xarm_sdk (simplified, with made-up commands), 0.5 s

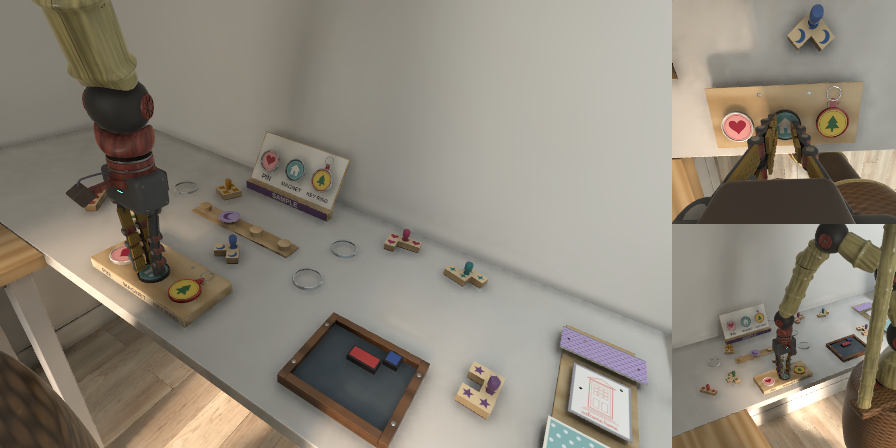R 430 262 849, 0 0 -100, 5 -100 0, 22. Base. Camera 145 -280 1312, 72 43 -55, 57 -82 10
arm.set_servo_cartesian([430.4, 261.9, 849.1, 180.0, 0.0, 2.7])
arm.set_gripper_position(141)
base.move(0.0, 0.0, 0.0)

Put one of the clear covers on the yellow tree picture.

arm.set_servo_cartesian([430.6, 261.9, 853.0, 179.9, 0.1, 2.7])
arm.set_gripper_position(398)
base.move(0.0, -0.2, 0.0)
